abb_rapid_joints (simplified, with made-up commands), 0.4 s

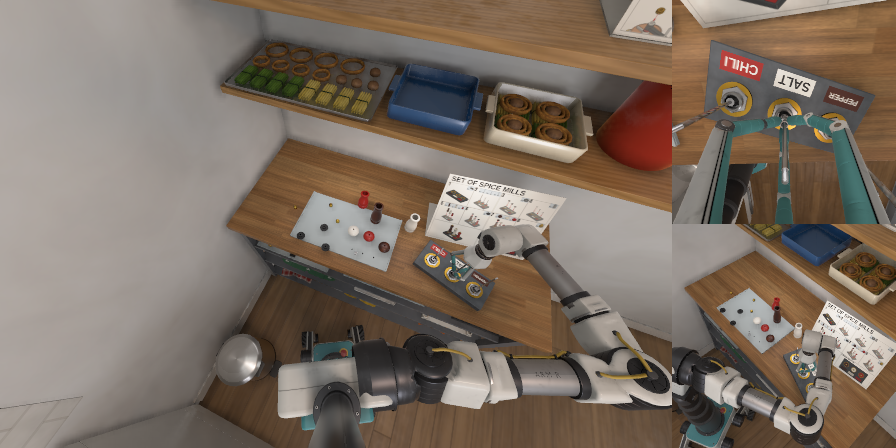R joints 62 105 -69 110 -86 79 -25, 320 -516 78, 0 0 -100, -86 -51 0, 8, tips 0 -11 199, 10 5 199, -7 4 199. Torso joints 362. Base. Camera 66 -18 1010, 48 -4 -87, -10 -100 -1
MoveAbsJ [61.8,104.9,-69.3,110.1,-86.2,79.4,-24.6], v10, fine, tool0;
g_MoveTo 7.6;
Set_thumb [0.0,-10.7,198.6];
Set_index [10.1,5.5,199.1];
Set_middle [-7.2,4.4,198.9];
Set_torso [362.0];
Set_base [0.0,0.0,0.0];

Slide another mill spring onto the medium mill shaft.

MoveAbsJ [62.7,104.7,-71.7,110.2,-87.0,78.0,-24.3], v30, fine, tool0;
g_MoveTo 0.0;
Set_thumb [0.0,-4.5,196.5];
Set_index [-0.5,0.1,194.9];
Set_middle [2.2,-0.3,194.8];
Set_base [-0.1,0.0,0.0];
